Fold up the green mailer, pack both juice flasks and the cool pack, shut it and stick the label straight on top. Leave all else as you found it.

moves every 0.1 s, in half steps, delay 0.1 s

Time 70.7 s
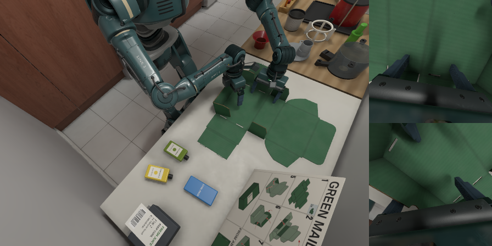C561 R544672375509599493528491405110e474619340 L580676378492599489420501560097e572608456

R503536490511514515500
R502530494505506509500
R503526497
R503526497
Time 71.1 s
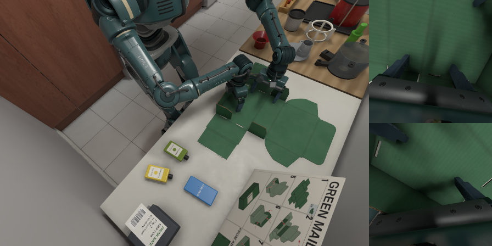C561 R544678374500600500520500402110e476621343 L580676378492599489420501560097e572608456

R503526497
hold
hold
L497518500503500500492
L509498492505500497500
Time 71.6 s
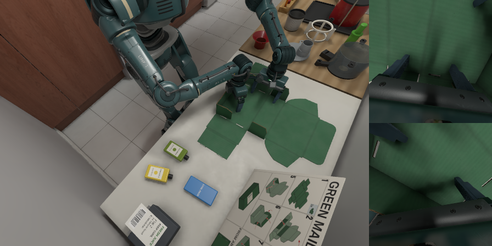C561 R544678374500600498520498402110e476621344 L580676378492599489420501560097e572608456

L529474477508500494500
L549450466510498490500
L564458476510498490500
L569478495509498492500
